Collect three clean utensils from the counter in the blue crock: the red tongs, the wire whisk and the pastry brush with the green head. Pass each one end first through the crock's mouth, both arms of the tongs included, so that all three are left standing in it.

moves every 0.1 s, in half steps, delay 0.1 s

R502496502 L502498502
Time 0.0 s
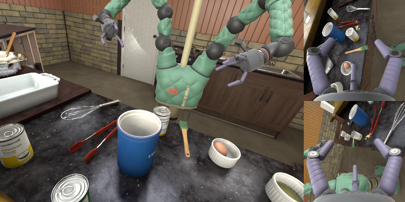C529 R456531454542538418412539473102e491451532 L580540399416553492495507600102e644458474

R502506496500500502500
R503522488503500506500
R504542476506500516500
R505556465511500527500
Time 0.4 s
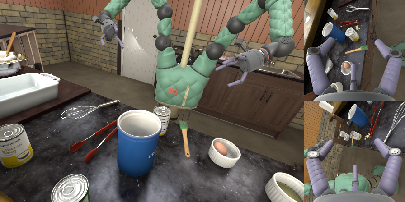C529 R456535452541541419411537474102e489452531 L580541399416553492495507600102e644458474

R506566457514498537500
R506570455516498543487
R506572455516498545500 L502496504
R503572453516498545483
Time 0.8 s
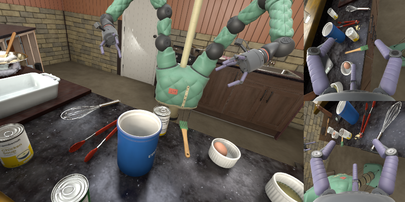C529 R457547444531556423405518475089e489453529 L580541399416553492495507600102e644458474

R503574451516498545500
R503574451516498545486
R503574451516498545500
R503572451516496545500
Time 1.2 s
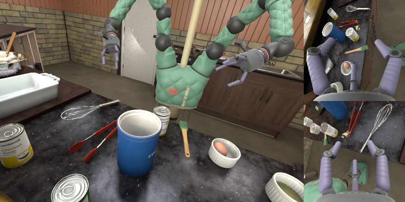C529 R457560435517569430404496473068e486455525 L580540399416553492495507600102e644458474

R503570453516496545500
R504568455516494545490
R502564458516494545500
R500560460514494545487
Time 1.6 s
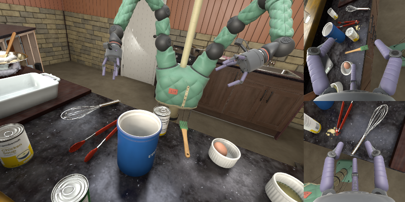C529 R457572427500578437409475469058e484460518 L580540399416553492495507600102e644458474

R498556464514492545500
R499550468512492545500
R497544472512490545500
R496540476510490545500
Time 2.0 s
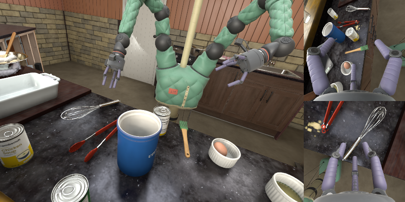C529 R457582420482581444420455461048e485468511 L580540399416553492495507600102e644458474

R494538480510490545500
R492534485510488545500
R493530487510488545500
R491530489508488545500
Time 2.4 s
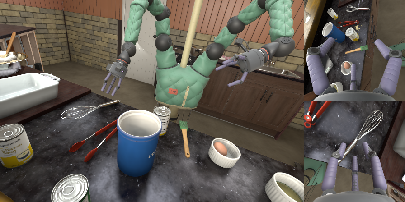C529 R455589417465577447437439453048e487475506 L580540399416553492495507600102e644458475

R491530493506490540500
R493530495503492528500
R496522496502496518500
hold
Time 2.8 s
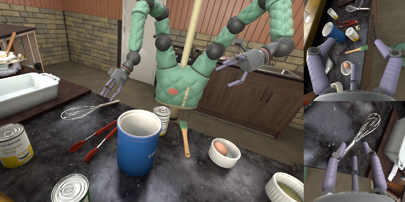C529 R454594416453571447452430448048e488482502 L580540399416553492495507600102e644458475

hold
hold
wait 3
R500494504
hold
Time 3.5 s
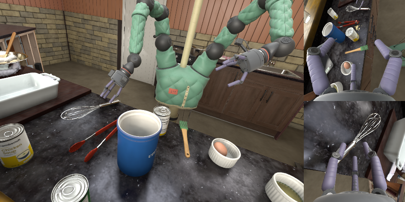C529 R454595415452571448453429448048e488482501 L580540399416553492495507600102e644458475

hold
hold
R500500502
R498514500
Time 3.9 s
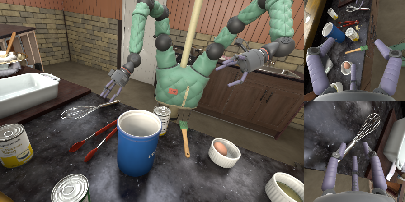C529 R454594416452571448453429448048e488482501 L580540399416553492495507600102e644458474

R494530499
R494540497
R494540497
R496532498
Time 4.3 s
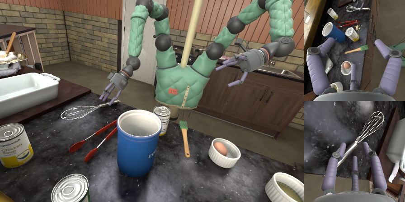C529 R453601415452571448453429447048e487487498 L580540399416553492495507600102e644458474

R496520498
hold
R500502502
hold
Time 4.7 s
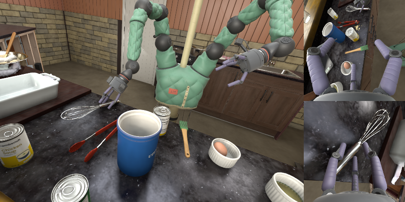C529 R452603414452571448453429448048e487489497 L580540399416553492495507600102e644458475

R502498502500500500460
R500498502500500500460
R500496502500500500460
hold
hold
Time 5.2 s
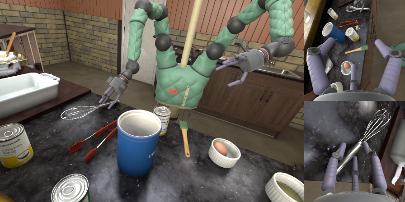C529 R452604414452571448453429448043e487489497 L580540399416553492495507600102e644458475

R500498502500500500464
hold
hold
hold
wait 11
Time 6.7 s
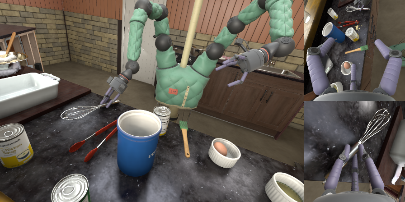C529 R452604414452571448453429448025e486489497 L580540399416553492495507600102e644458474

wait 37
R502482502
R502466498
R505438487500494502500
R508418477502488504500
R511410469507476509500
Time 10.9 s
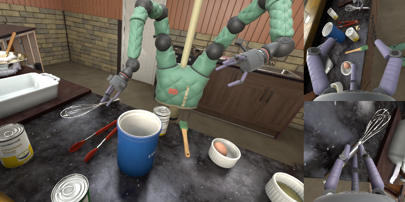C529 R453598413453571447454429446025e487484499 L580540399416553492495507600102e644458475

R514412462509468513500
R514422460510460515500
R514428458510456515500
R516434458508456515500
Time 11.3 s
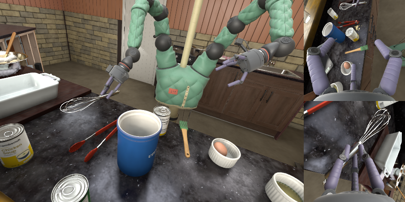C529 R455585407457570443468429437025e487477500 L580540399416553492495507600102e644458475

R518436458508454517500
R518436456506454518500
R518434454504454518500
R519434452504456518500
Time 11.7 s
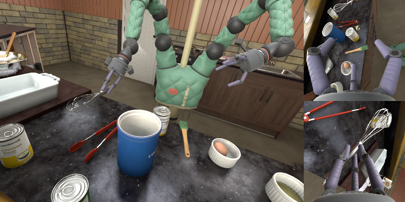C529 R458573399468569436496431428025e486470501 L580540399416553492495507600102e644458475

R521434450502456520500
R521436450502456520500
R521436448500456520500
R521436448500456520500
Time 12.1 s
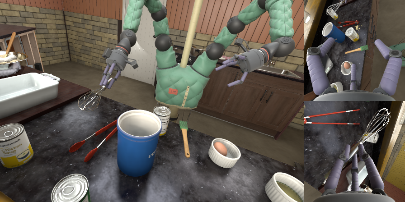C529 R461563390478568430523434429025e485465499 L580540399416553492495507600102e644458475

R523438448498456520500
R523438448496456522500
R525440447496456522500
R525438447496458522500
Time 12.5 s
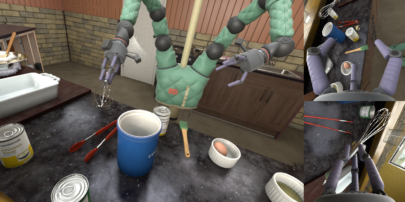C529 R465553381488565425548438438025e484462497 L580540399416553492495507600102e644458475

R525440447496458524500
R523442448494460525500
R523444449495460527500
R523444451493460527500
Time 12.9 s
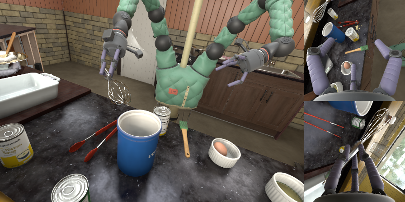C529 R468545372497563422568444452025e483461494 L580540399416553492495507600102e644458475

R523446451493460527500
R524450453493460527500
R524452453493462529500
R522452456493462531500
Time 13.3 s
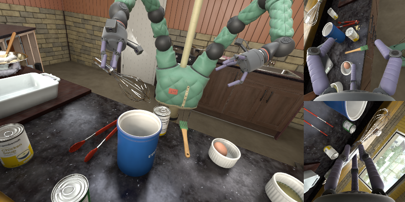C529 R472536363507560420587457475025e484462489 L580540399416553492495507600102e644458475

R522454458493464531500
R522456460493464531500
R522458462493464531500
R520460462493464533500
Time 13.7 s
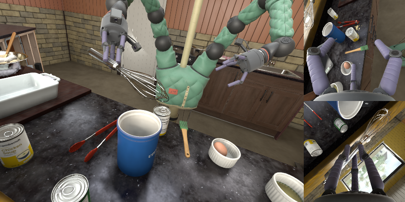C529 R476529355513559420596473496025e484464484 L580540399416553492495507600102e644458475

R521464464493466535500
R519466466493466535500
R519466468495468535500
R517470472495468535500
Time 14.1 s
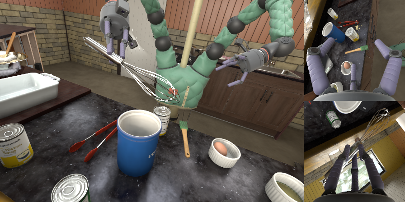C529 R479523348518560422598493517025e486466479 L580540399416553492495507600102e644458475

R517470472495468535500
R516472474496468537500
R516474474496468537500
R514476477496470537500
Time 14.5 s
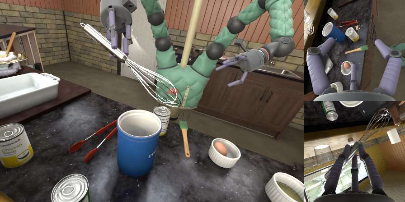C529 R482519343520562424592514535025e487468474 L580540399416553492495507600102e644458475

R514478479498470536500
R514480481498470538500
R514480483500470538500
R513484485500470538500
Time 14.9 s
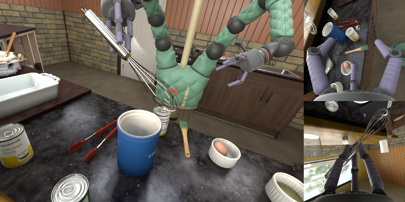C529 R484516339520565426581531549025e489470470 L580540399416553492495507600102e644458475

R511484485500472538500
R511486487502472540500
R509486489502472540500
R509488491502472540500
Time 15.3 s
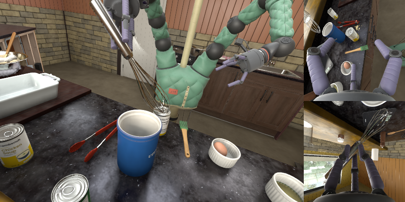C529 R486514336516570430560549563025e493474464 L580540399416553492495507600102e644458475

R509490491504472540500
R507490491504474540500
R509492491504476538500
R509496493503480530500
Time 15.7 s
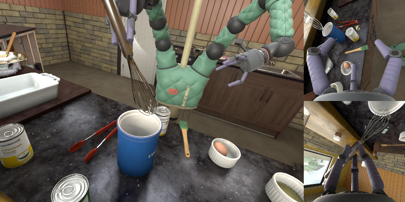C529 R488512333510575434535559573025e496477459 L580540399416553492495507600102e644458475

R508498495502488520500
R504502498
hold
hold
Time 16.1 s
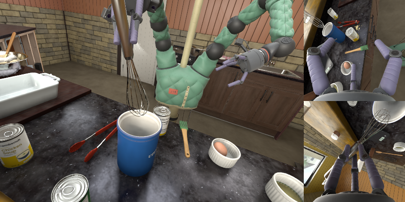C529 R489513332506576436523561575025e498478457 L580540399416553492495507600102e645458475

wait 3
R501496506
hold
hold
R501496506
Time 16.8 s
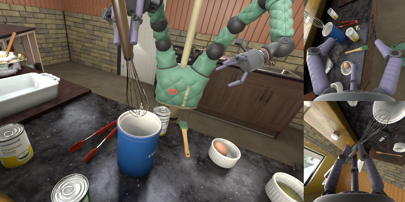C529 R489513332506576436523561575025e498478458 L580540399416553492495507600102e644458475

hold
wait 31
R500516504
R501538506
R499568506
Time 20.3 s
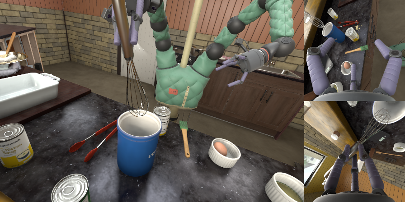C529 R489514332506576436523561575025e498478458 L580540399416553492495507600102e644458475

R499588508
R499604508
R499614510
R501614510
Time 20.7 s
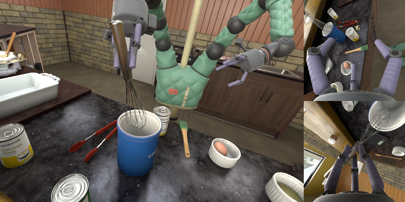C529 R489530333506576436523561575025e495479459 L580540399416553493495507600102e645458475

R501612510
R499600508
R501584508
R501562506
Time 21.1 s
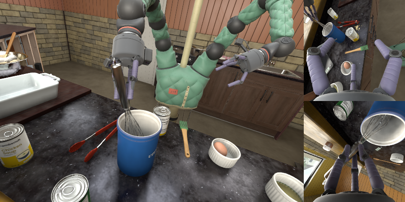C529 R489547333506576436523561575025e494482458 L580540399416553492495507600102e645458475

R501544506500500500520
R500522504
hold
hold
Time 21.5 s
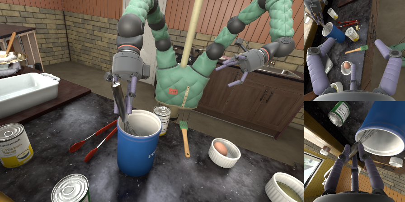C529 R489556334506576436523561575025e493484457 L580540399416553492495507600102e645458475

R500498504
hold
hold
hold
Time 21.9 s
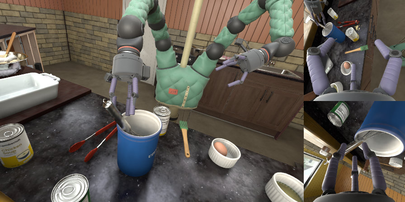C529 R489557334506576436523561575045e493485457 L580540399416553492495507600102e644458475

R499486514
R499472526
R496454545
R494444557500498502500
